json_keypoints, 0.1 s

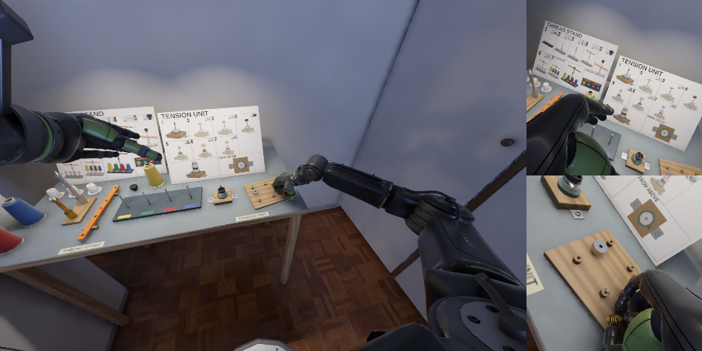R 549 -257 4, -1 0 -100, 91 42 -1, 11, tips 17 29 106, 17 66 108, 6 44 74, -10 40 66, -21 39 60. L 464 103 349, 35 -66 -66, -87 -50 4, 96, tips 15 12 123, 21 -106 124, 4 -106 125, -13 -107 122, -28 -104 102. Camera 103 -27 522, 73 -24 -63, -31 -95 0
{"right": {"points": [550.2, -256.3, 123.9, 535.2, -263.4, 4.0, 563.8, -250.1, 3.8], "thumb": [17.1, 28.5, 106.3], "index": [17.3, 66.5, 107.5], "middle": [6.5, 43.6, 73.9], "ring": [-9.5, 40.3, 65.8], "little": [-21.3, 39.1, 59.6]}, "left": {"points": [422.3, 182.2, 429.1, 413.6, 73.9, 351.8, 514.1, 131.6, 346.8], "thumb": [15.0, 12.0, 123.1], "index": [21.1, -105.6, 124.2], "middle": [4.0, -106.2, 125.3], "ring": [-12.6, -106.9, 121.5], "little": [-28.2, -104.4, 102.2]}}

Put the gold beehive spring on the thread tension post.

{"right": {"points": [550.1, -256.5, 122.6, 536.4, -263.0, 2.8, 561.6, -251.3, 2.5], "thumb": [17.1, 30.1, 106.2], "index": [17.3, 61.5, 107.5], "middle": [6.5, 43.6, 74.0], "ring": [-9.5, 40.4, 65.7], "little": [-20.9, 39.1, 59.0]}, "left": {"points": [422.3, 182.0, 429.0, 413.7, 73.7, 351.8, 514.2, 131.4, 346.8]}}
